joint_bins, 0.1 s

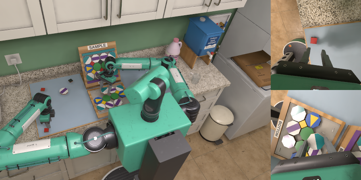R joints 84 18 -88 90 -85 81 127, 563 31 80, -13 19 -97, 83 56 0, 55. L joints 114 85 -123 126 86 -81 114, 416 426 73, 0 0 -100, 96 -29 0, 37. Torso joints 651. Base. Camera -412 373 1207, 59 -35 -73, -40 -91 11

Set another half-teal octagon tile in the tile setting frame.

127 119 128 117 129 129 117 107 126 131 128 126 127 129 125 85 128 128 128 128
